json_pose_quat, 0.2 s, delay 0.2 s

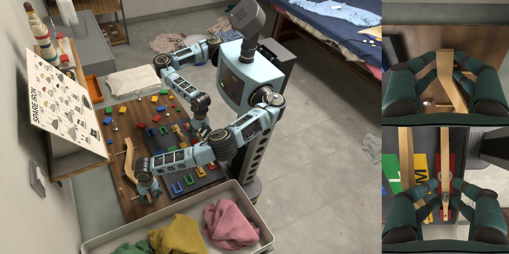R 289 49 127, -1 1 -100, -100 0 1, 21, tips 19 -18 130, 19 19 131, -19 18 131, -19 -18 131. L 614 219 57, 0 0 -100, 100 0 0, 26, tips 19 20 132, 19 -22 131, -19 -22 131, -19 21 131. Base. Camera 688 751 1091, -30 -59 -75, -90 43 2
{"right": {"position": [0.289, 0.049, 0.127], "rotation": [0.000, 0.706, -0.709, -0.009], "gripper": 0.021, "thumb": [0.019, -0.018, 0.130], "index": [0.019, 0.019, 0.131], "middle": [-0.019, 0.018, 0.131], "ring": [-0.019, -0.018, 0.131]}, "left": {"position": [0.614, 0.219, 0.057], "rotation": [0.000, -0.709, -0.705, 0.002], "gripper": 0.026, "thumb": [0.019, 0.020, 0.132], "index": [0.019, -0.022, 0.131], "middle": [-0.019, -0.022, 0.131], "ring": [-0.019, 0.021, 0.131]}, "base": [0.000, 0.000, 0.000]}

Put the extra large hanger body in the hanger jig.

{"right": {"position": [0.320, 0.031, 0.181], "rotation": [0.016, 0.638, -0.767, -0.069], "gripper": 0.053, "thumb": [0.019, -0.034, 0.131], "index": [0.019, 0.035, 0.131], "middle": [-0.019, 0.034, 0.131], "ring": [-0.019, -0.034, 0.131]}, "left": {"position": [0.615, 0.219, 0.059], "rotation": [0.000, -0.709, -0.706, 0.002], "gripper": 0.006, "thumb": [0.019, -0.007, 0.118], "index": [0.019, 0.016, 0.110], "middle": [-0.019, 0.016, 0.110], "ring": [-0.019, -0.015, 0.111]}}
